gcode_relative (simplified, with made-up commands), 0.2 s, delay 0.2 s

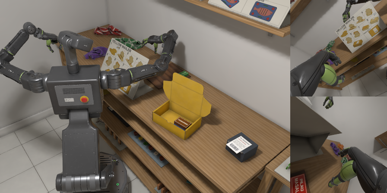R 520 -465 1043, 32 28 -90, 33 86 39, 94, tips 15 -8 124, 24 102 125, 7 101 126, -10 40 66, -21 39 60. L 415 178 1124, 6 -11 -99, -54 83 -13, 40, tips 15 -19 124, 23 -74 125, 7 -74 125, -10 -40 66, -21 -39 60. Base. Camera -1317 -308 2022, 79 -5 -61, -7 -100 0

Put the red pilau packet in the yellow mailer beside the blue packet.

T1 G91 G1 X-14.5 Y-0.1 Z-33.4 A-6.3 B-3.0 C11.4 S93.9
T2 G91 G1 X0.0 Y0.0 Z0.0 A0.0 B0.0 C0.0 S39.6
